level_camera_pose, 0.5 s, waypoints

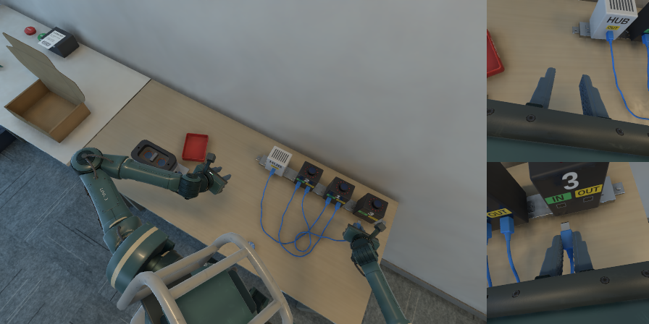R 491 1023 242, 33 75 58, 87 0 -49, 15. L -28 921 413, 46 72 53, 76 0 -65, 36. Base. Camera 1889, 4 89 45, 100 -5 0
R623756310533575558587500451015 L493730353546572553576500435036 B500500500

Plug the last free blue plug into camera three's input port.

R624757312533575558587500451000
